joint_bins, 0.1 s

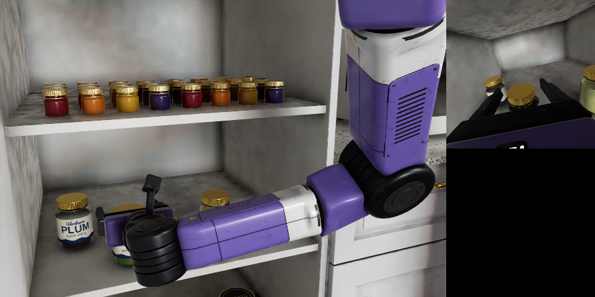R joints -35 -41 46 110 -54 -79 -81, 459 -480 101, 1 -99 -16, -100 -1 0, 95. Torso joints 440. Camera 551 274 412, -35 -90 -25, -93 36 -1

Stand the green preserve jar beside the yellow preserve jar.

128 128 128 128 128 128 128 220 128
